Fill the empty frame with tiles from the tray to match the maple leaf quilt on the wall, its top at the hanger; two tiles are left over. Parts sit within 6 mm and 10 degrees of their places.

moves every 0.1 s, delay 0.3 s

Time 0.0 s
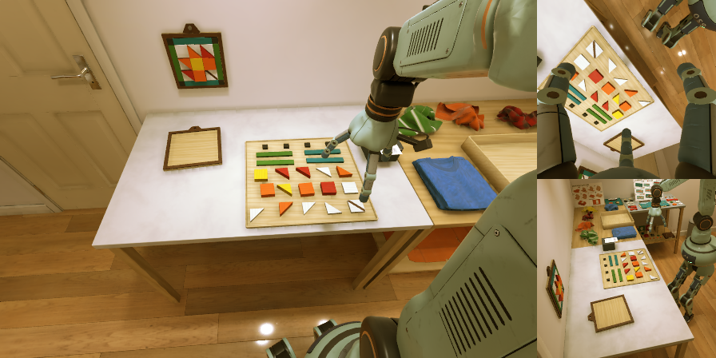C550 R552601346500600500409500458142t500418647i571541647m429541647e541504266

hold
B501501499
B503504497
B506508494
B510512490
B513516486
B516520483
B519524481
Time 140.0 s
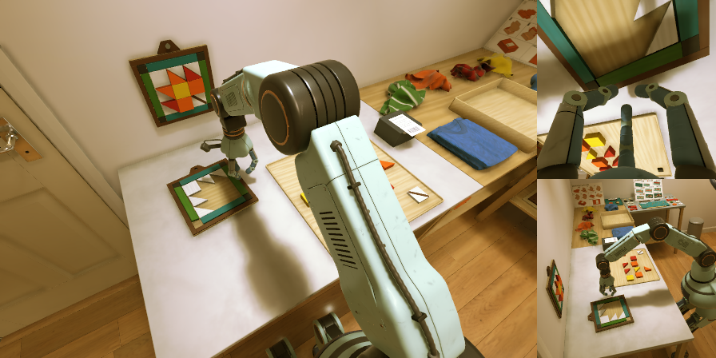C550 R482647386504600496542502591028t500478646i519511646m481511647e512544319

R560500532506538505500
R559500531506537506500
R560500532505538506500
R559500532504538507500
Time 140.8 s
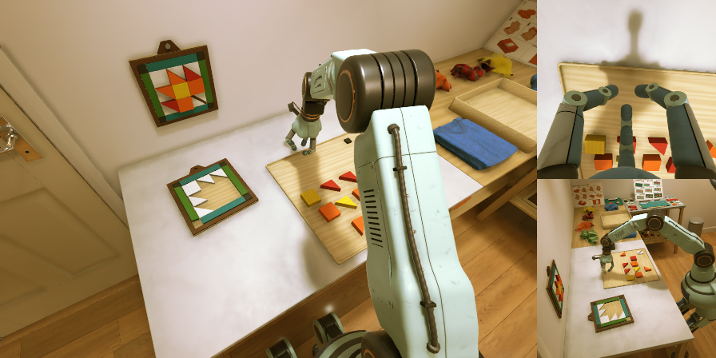C550 R533647413494599514600507499028t500478646i519511646m481511647e538543327

R559500532502537511500
R558501531502536512500
R554504529502533512500
R540511521501524509500
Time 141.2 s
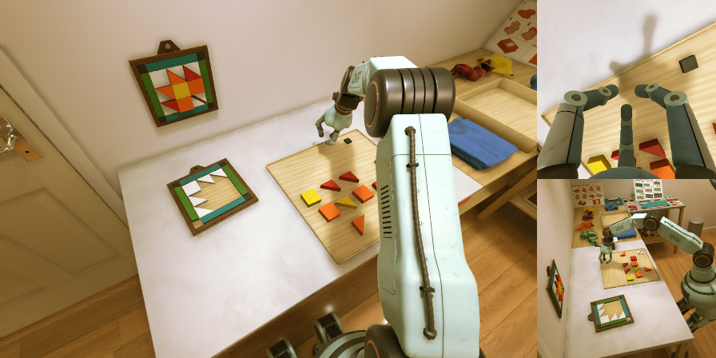C550 R559647427488597522581522446028t500478646i519511646m481511647e551551333

R522518512501514505500
R509514506501506502500
hold
R500500500500500500500
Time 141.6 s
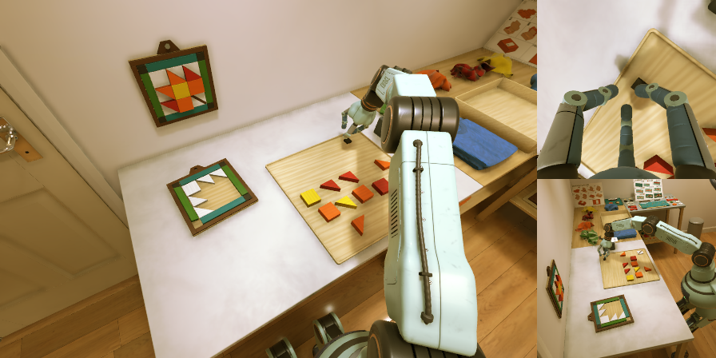C550 R579650437485594529548533419028t500478646i519511646m481511647e565566338

hold
hold
R500509499
R501517498
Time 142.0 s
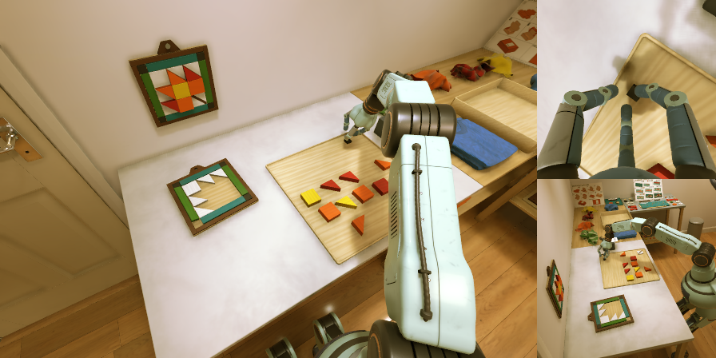C550 R581652438484594530545534417028t500478646i519511646m481511647e567570339

R501513498
hold
hold
R500500500
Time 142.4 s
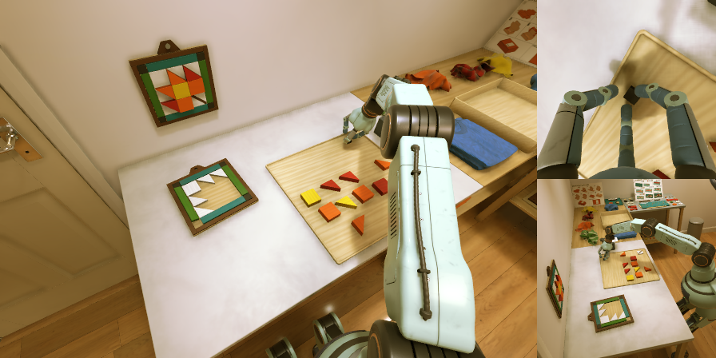C550 R581657438484594530545534417028t500478646i519511646m481511647e567571339

Rt500505500i496498500m505497500
R500501500
R500501500t500505500i496498500
R500501500t500504500i496497500m504498500
Rt500501499i498499499m503499498
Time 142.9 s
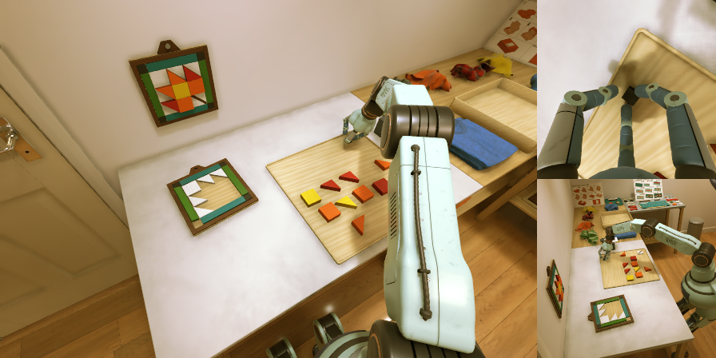C550 R581657438485594530545534417026t500479647i518511646m482511647e567571339

Rt500504498i494497497m507496496
R500499500i493497496m508496496
R499487500
R496475497500499500500
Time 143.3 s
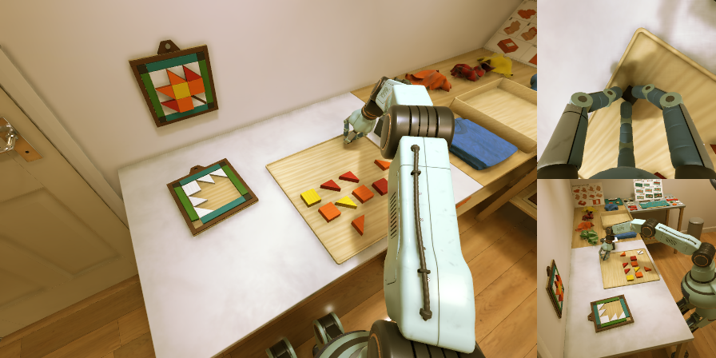C550 R581657438485594530545534417017t500485646i516508647m485508647e567571339

R482474487499494498500i493498497
R465482475498488497500
R453489467498483497500
R446495462497481497500
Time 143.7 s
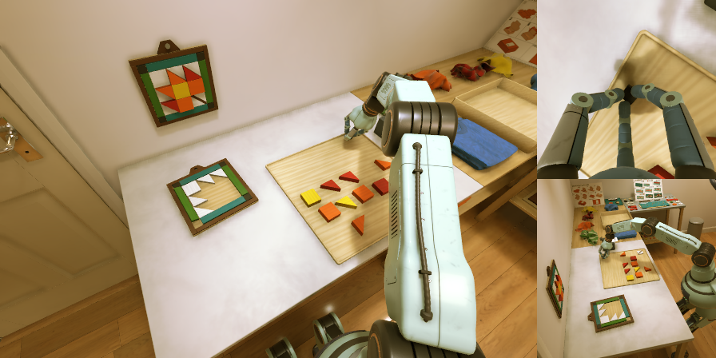C550 R580652437484594530546534418014t500488645i516507646m486505646e566567338

R445499461497480497500
R444500461497479497500
R445500461497480498500
R445500461497480499500
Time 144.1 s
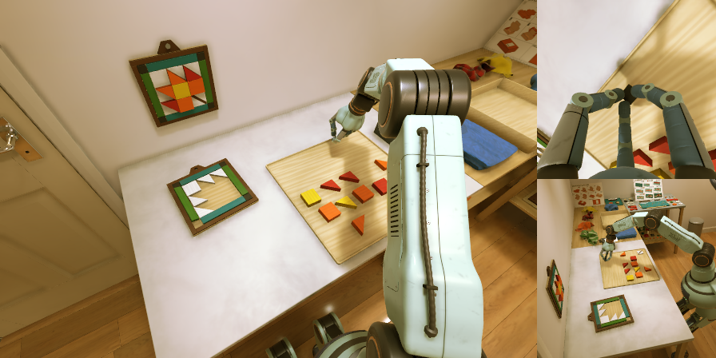C550 R561646424483596524564529429014t500488645i516507646m486505646e556550332

R445500462497480499500
R445500462497480499500
R444500461497479500500
R444501461497479500500
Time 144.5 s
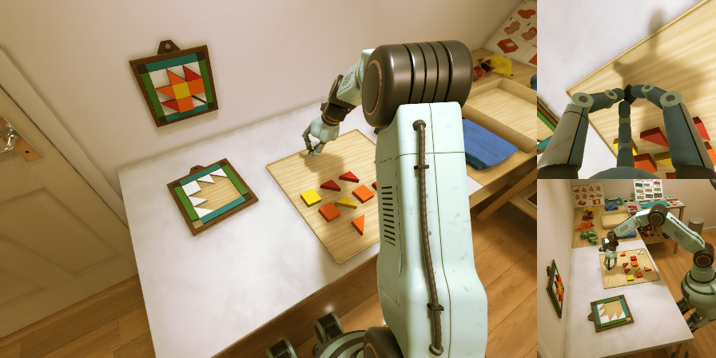C550 R537646407480597515584525451014t500488645i516507646m486505646e544538324

R444500461498479501500
R444500461498479502500
R444500461498480502500
R444500461498480502500
